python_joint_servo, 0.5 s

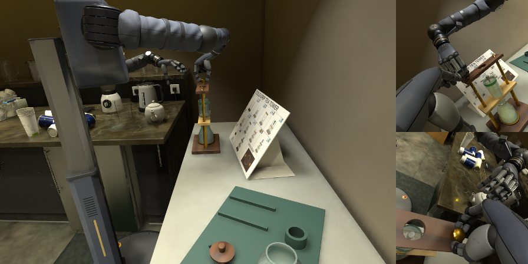R joints 80 -4 -80 51 112 -87 -82, 510 116 1185, -1 0 -100, -71 71 1, 22, tips 16 26 125, 24 63 125, 7 63 125, -10 40 66, -21 39 60. L joints -17 48 20 120 108 -59 -47, 405 257 1190, 20 -52 -83, -53 65 -54, 96, tips 15 12 123, 21 -106 124, 4 -106 125, -13 -107 122, -28 -104 102. Torso joints 926. Camera 28 -992 1383, 34 86 -37, 92 -39 -7
right.servo_j([1.395, -0.064, -1.391, 0.882, 1.963, -1.517, -1.436])
right.gripper.move(0.022)
right.move_thumb(0.016, 0.026, 0.125)
right.move_index(0.024, 0.063, 0.125)
right.move_middle(0.007, 0.063, 0.125)
right.move_ring(-0.010, 0.040, 0.066)
right.move_little(-0.021, 0.039, 0.060)
left.servo_j([-0.303, 0.842, 0.341, 2.098, 1.885, -1.038, -0.822])
left.gripper.move(0.096)
left.move_thumb(0.015, 0.012, 0.123)
left.move_index(0.021, -0.106, 0.124)
left.move_middle(0.004, -0.106, 0.125)
left.move_ring(-0.013, -0.107, 0.122)
left.move_little(-0.028, -0.104, 0.102)
torso.move(0.926)

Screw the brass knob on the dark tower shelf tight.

right.servo_j([1.403, 0.154, -1.468, 1.309, 1.783, -1.078, -0.685])
right.gripper.move(0.003)
right.move_thumb(0.017, 0.050, 0.117)
right.move_index(0.023, 0.055, 0.122)
right.move_middle(0.006, 0.054, 0.121)
right.move_ring(-0.010, 0.040, 0.061)
right.move_little(-0.020, 0.039, 0.056)
left.servo_j([-0.306, 0.841, 0.349, 2.097, 1.891, -1.043, -0.824])
torso.move(0.924)
